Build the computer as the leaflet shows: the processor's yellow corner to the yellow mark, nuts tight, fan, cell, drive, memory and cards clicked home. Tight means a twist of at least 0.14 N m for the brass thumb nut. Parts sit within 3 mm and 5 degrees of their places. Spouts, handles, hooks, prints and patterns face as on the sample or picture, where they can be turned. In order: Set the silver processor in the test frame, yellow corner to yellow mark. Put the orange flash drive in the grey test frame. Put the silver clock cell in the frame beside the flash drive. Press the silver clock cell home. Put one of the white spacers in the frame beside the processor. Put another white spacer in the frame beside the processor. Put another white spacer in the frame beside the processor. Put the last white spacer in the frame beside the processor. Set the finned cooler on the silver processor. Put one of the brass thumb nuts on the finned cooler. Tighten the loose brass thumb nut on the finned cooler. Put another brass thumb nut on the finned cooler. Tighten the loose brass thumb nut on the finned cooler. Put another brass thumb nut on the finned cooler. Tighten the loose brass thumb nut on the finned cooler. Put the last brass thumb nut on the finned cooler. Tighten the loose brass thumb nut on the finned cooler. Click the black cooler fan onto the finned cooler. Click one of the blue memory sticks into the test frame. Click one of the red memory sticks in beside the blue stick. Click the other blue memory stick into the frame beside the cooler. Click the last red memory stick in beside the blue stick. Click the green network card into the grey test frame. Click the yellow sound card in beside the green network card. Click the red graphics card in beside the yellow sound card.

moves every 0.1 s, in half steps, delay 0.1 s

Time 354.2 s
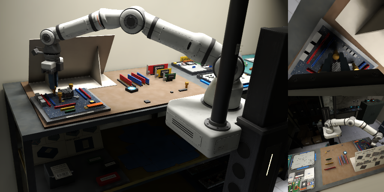C523 R406629558500600500532501595018e494544539

R500498497497604500500
R500498497497606500500
R500498497499606499500
R500498497500604500500
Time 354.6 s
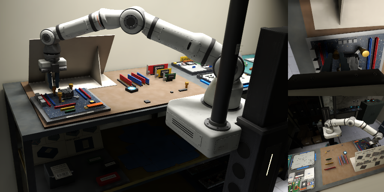C523 R406629558500600499590501544018e494544539

R500498497500604500500
R500498497497604500500
R500498497497604500500
R500498497499604499500
